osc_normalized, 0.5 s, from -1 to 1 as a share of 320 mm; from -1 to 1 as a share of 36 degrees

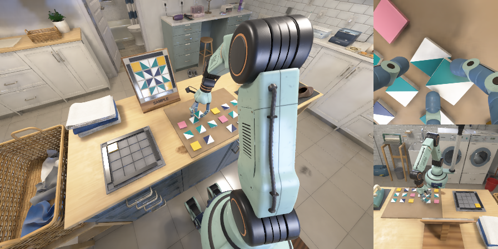R 446 -117 65, -4 25 -97, 15 -95 -25, 47, tips 0 -41 146, 26 12 150, -24 10 149. Base. Camera 41 174 601, 53 -29 -79, -48 -88 0

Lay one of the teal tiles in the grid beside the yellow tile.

[0.023, 0.415, 0.007, 0.001, -0.002, 0.665, 0.55, 0.000, 0.000, 0.000, 0.000, 0.000, 0.000, 0.000, 0.000, 0.000, 0.000, 0.000, 0.000]
